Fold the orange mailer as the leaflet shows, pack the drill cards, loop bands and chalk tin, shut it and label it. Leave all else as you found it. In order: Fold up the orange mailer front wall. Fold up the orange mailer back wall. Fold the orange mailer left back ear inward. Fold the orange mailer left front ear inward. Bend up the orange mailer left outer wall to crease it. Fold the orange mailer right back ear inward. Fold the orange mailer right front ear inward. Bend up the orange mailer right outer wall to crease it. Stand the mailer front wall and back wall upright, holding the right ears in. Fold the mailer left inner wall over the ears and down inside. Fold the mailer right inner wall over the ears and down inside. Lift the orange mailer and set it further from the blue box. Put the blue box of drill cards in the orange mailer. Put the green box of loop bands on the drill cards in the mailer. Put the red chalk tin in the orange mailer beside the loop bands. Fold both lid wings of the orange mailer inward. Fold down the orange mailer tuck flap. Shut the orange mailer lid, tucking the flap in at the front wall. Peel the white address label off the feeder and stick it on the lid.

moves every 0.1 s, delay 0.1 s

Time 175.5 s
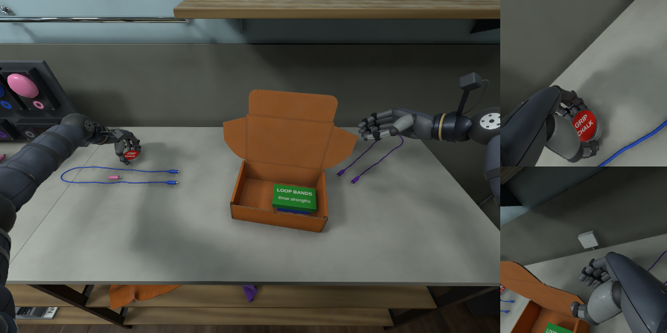C545 R576585361413549505513512598036t515521624i521573625m504573626r487573622l472575609e616592261 L392636396500600500482500402053t515487624i521419625m504418625r488425622l473423609e387578294 E510545

L521472491e486485490
L541484483e485490486
L549490479
L550492479
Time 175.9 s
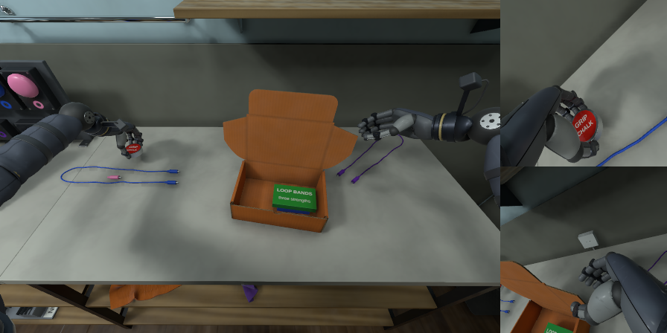C545 R576585361413549505513512598036t515521624i521573625m504573626r487573622l472575609e616592261 L401626392500600500482500402053t515487624i521419625m504418625r488425622l473423609e382573290 E510545

L550491480
L551491480
L550491480500500500500
L550491480
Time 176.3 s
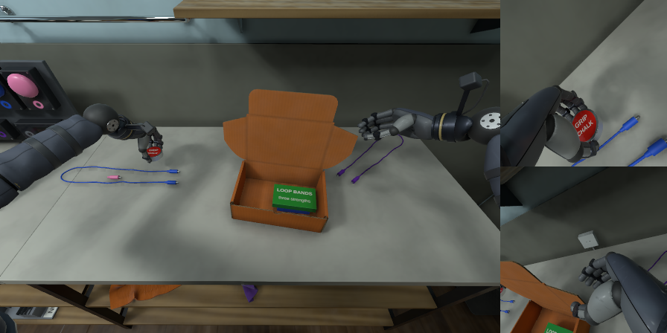C545 R576585361413549505513512598036t515521624i521573625m504573626r487573622l472575609e616591261 L422622383500600500482500402053t515487624i521419625m504418625r488425622l473423609e381573288 E510545

L551491480
L551491480e511503512
L550492480e514503515
L550491480
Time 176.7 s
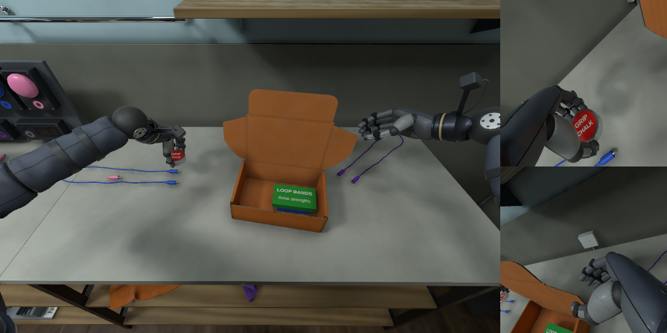C545 R576585361413549505513512598036t515521624i521573625m504573626r487573622l472575609e616592261 L444618374500600500482500402053t515487624i521419625m504418625r488425622l473423609e384575291 E510545

L550492480t499487498
L550492481
L551492481
L551492481
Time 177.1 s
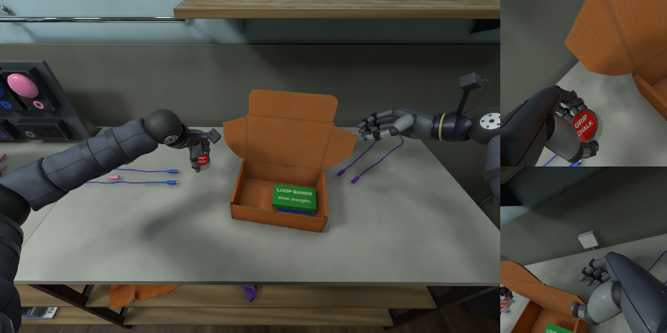C545 R576585361413549505513512598036t515521624i521573625m504573626r487573622l472575609e616592261 L466615365500600500482500402053t515487624i521419625m504418625r488425622l473423609e393578299 E510545

L551493481e534505522
L551495481t501487499m501505499e536504521
L551497482e541505520
L550498483e542505517
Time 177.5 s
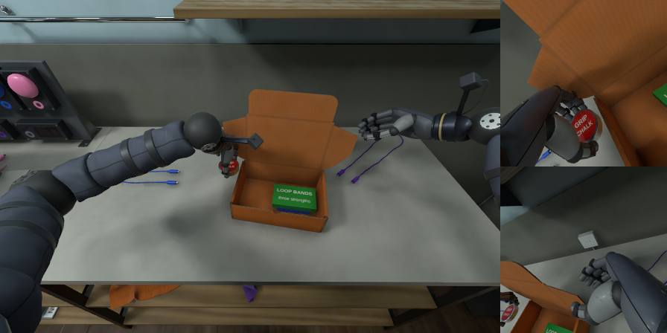C545 R576585361413549505513512598036t515521624i521573625m504573626r487573622l472575609e616592261 L488612357500600500482500402053t514487624i521419625m504418625r488425622l473423609e408581308 E510545

L544499484
L536499487
L520500492
hold
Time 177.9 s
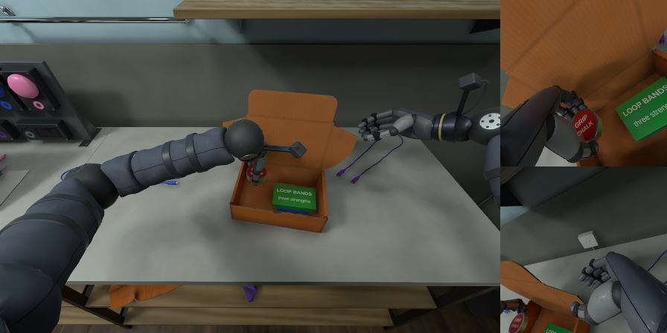C545 R576585361413549505513512598036t515521624i521573625m504573626r487573622l472575609e616592261 L506612350500600500482500402053t514487624i521419625m504418625r488425622l473423609e425583314 E510545

L500500500t502486498i499508499
hold
L500503500
L499518500
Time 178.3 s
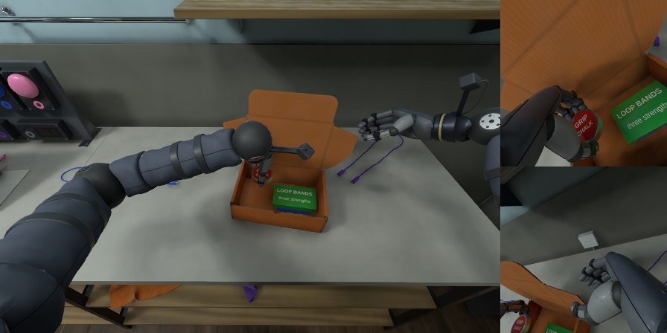C545 R576585361413549505513512598036t515521624i521573625m504573626r487573622l472575609e616592261 L509612349500600500482500402053t515487624i521419625m504418625r488425622l473423609e427584315 E510545

L498535499
L498544499
L499543500e496516491
L500534500e497511494
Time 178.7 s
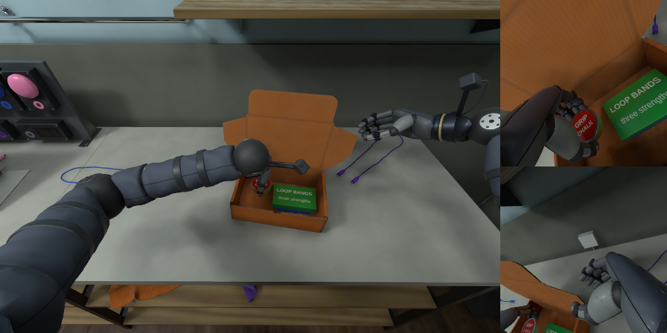C545 R576585361413549505513512598036t515521624i521573625m504573626r487573622l472575609e616592261 L509624349500600500482500402053t516487624i521419625m504418625r488425622l473423609e425590311 E510545

L500523500t501490500i500506500m500504500
L500511500t500497500i500502500m500501500
L500503499t500501500i500499500m500499500r500499500l500499500
Lt500502500i500498500m500498500r500497500l500497500
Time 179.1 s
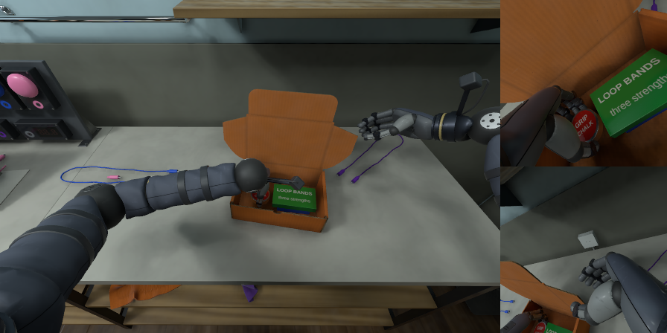C545 R576585361413549505513512598036t515521624i521573625m504573626r487573622l472575609e616591261 L509635349500600500482500402054t516488624i521419625m504418625r488425622l473423609e424593309 E510545

Lt500503500i500497500m500497500r500496500l500496500
Lt500504500i500496500m500496500r500495500l500495500
Lt500508500i500493500m500493500r500487500l500489499
Li500494500r500488500
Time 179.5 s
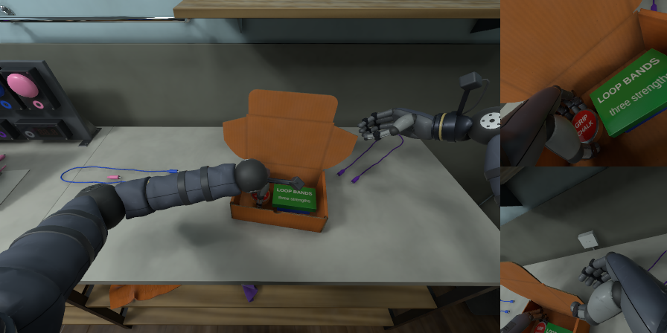C545 R576585361413549505513512598036t515521624i521573625m504573626r487573622l472575609e616591261 L509635349500600500482500402061t516491624i521415625m504415625r488420622l473418609e424593309 E510545

hold
Ll500499500
hold
hold
L500476500l500498500
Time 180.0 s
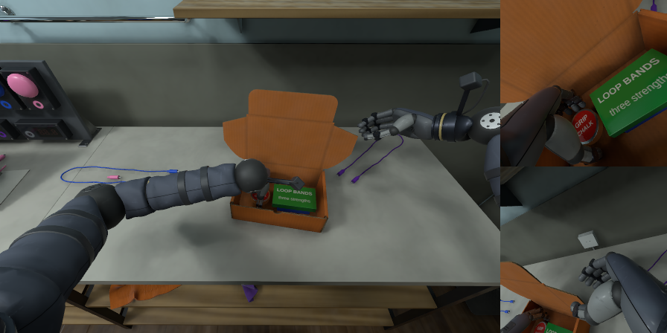C545 R576585361413549505513512598036t515521624i521573625m504573626r487573622l472575609e616591261 L509635349500600500482500402073t515498624i521409626m504409625r488409622l473409608e424593309 E510545

L498454500500500499500t500495500i500504500m500504500r500504500l500505501
L492449498500501492500t500487500i500511500m500512500r500512500l500514501
L484457497499501485500i500512500m500512500r500512500l500511500e467488494
L474467498498501481500t499489500i500511500m500512500r500512500l499506499
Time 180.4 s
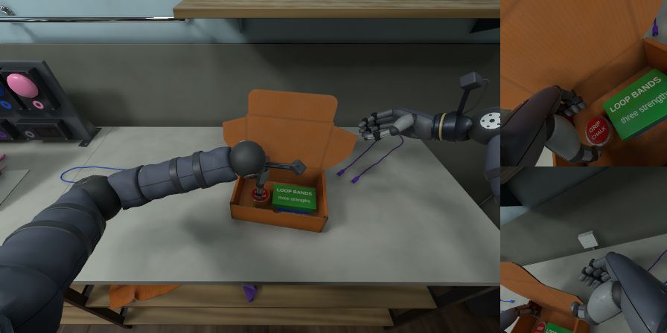C545 R575585361413549505513512598036t515521624i521573625m504573626r487573622l472575609e615591261 L508620349505600500481501402063t516492624i521415626m504414626r488414622l473416611e421588311 E510545

L467476500498500480500t500499500i500501500m500501500r500505500
L460489504498500481500t500495499i500503499m500501499r500505500l500503500
L455500508497500482500t500497500i500504500m500504500
L452509512496499483500t500496500
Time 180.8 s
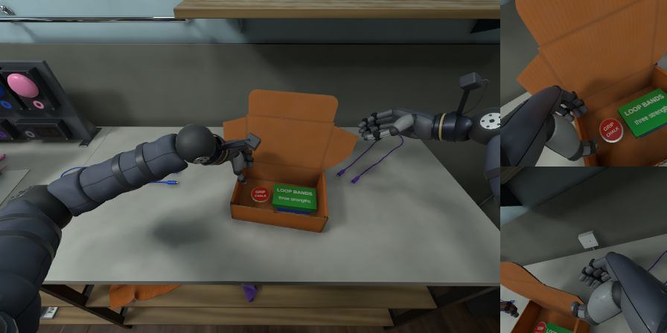C545 R576585361413549505513512598036t515521624i521573625m504573626r487573622l472575609e616592261 L498609349530595498481504402047t515484624i521422626m504423625r488424622l472422610e400586301 E510545

L451512516496498484500i500501500m500501500
L453510522495498484500t500492499i500504499m500501499e468484470
L457504528495498484500t500499500i500502500m500501500
L467491534495498485500t500496499i500504500m500503500
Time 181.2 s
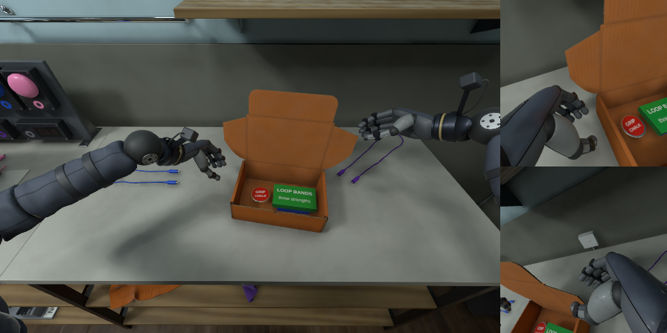C545 R576585361413549505513512598036t515521624i521573625m504573626r487573622l472575609e616592261 L476613356555583492484501401036t515478624i521428625m504426625r488427622l473425609e382582285 E510545

L479479536495499485500t500503500i500498500m500500501
L494469533496500487500i500498500
L505462528497500489500t500503501m500499500
L514459523498500490500
